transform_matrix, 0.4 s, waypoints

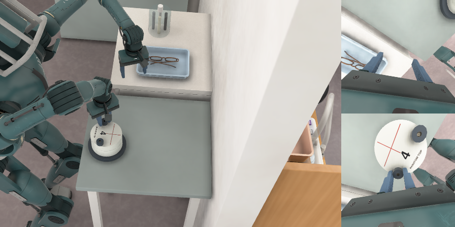R 336 44 923, 0 0 -100, -77 -63 0, 26. L 413 269 968, 1 1 -100, -90 -43 -1, 80. Base. Camera 616 -941 2347, -2 60 -80, 99 12 7
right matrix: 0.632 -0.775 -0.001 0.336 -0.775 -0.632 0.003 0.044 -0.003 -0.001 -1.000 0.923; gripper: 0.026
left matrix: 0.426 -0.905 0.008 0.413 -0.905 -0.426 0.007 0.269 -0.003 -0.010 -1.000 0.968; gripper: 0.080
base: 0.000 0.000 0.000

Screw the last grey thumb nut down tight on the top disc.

right matrix: 0.633 -0.774 0.008 0.337 -0.774 -0.633 0.011 0.044 -0.004 -0.013 -1.000 0.923; gripper: 0.038
left matrix: 0.426 -0.905 0.007 0.413 -0.905 -0.426 0.007 0.269 -0.003 -0.009 -1.000 0.969
base: -0.001 0.000 0.000
